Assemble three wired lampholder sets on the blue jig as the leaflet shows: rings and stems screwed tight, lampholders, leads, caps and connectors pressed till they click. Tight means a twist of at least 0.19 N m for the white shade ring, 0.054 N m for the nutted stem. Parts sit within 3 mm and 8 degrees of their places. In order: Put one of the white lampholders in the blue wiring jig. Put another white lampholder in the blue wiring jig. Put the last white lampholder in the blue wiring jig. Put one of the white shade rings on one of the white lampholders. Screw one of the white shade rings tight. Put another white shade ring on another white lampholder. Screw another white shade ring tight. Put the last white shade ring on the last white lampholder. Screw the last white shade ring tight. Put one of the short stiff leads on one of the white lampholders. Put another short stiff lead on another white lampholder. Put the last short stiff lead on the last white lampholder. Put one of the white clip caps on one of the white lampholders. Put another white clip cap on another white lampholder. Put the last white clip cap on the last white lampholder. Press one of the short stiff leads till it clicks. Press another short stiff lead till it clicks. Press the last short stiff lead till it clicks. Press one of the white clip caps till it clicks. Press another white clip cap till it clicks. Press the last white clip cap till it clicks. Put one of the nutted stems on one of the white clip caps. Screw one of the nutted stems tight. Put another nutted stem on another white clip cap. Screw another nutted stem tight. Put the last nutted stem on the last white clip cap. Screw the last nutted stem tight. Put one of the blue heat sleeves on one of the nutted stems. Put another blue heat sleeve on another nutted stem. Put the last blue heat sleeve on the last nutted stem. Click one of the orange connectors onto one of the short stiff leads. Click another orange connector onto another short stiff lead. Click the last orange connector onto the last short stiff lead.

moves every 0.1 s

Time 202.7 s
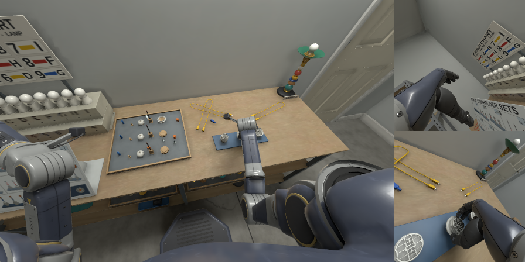C553 R566660366501600502565498576042t515518624i524576625m507575625r490540566l479539559e553630267 L372578299424562519554576464096t515512623i521394624m504394625r487393622l472396602e415623227 E489553

R501502499499556500500
R501502499499559500500
R500499498499547500500
R500495498499523500500
R501493499500493500500m500501500
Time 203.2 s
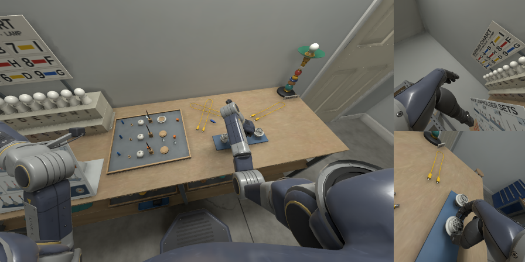C553 R566659365502600500599498514042t515518624i524576625m506575626r490540566l479539559e547624284 L372578299424562519554576464096t515512623i521394624m504394625r487393622l472396602e415623226 E489553

R501495498500464500500
R501498498500447500500
R500499498500444500500
R500499499500445500500
R501499500501447500500e513504480
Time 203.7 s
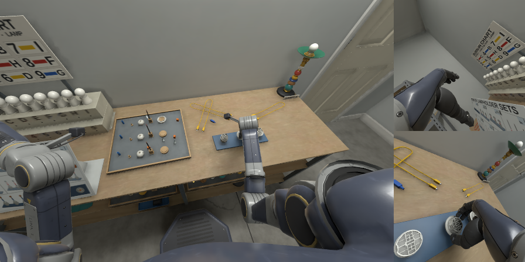C553 R566658365501600500546499589042t515518624i524576625m506576626r490540566l479539559e552630268 L372578299424562519554576464096t515512623i521394624m504394625r487393622l472396602e415623227 E489553

R501499501502448500500e520501490
R501499500501448501500e526498500
R501498500501448501500e534494510
R501499499501446501500e539489519
R502500499500442500500
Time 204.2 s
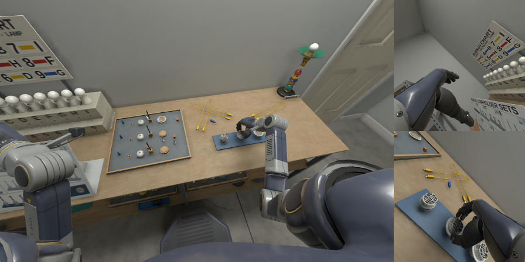C553 R565659365500600501450499587042t515518624i524576625m506576626r490540566l479539559e567628269 L372578299424562519553577464096t515512623i521394624m504394625r487393622l472396602e415623227 E489553

R502500499500440501500
R501499499500440501500
R500498500500440501500
R501498500500441501500
R501498499500458501500
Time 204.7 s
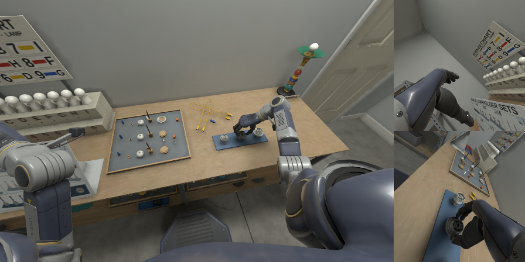C553 R566659365498600500400498496042t515518624i524576625m506576626r490540566l479539559e583612293 L372578299424562519553577464096t515512623i521394624m504394625r487393622l472396602e415623226 E489553

R500497499500482501500
hold
hold
R501504499
R501508499500505499500
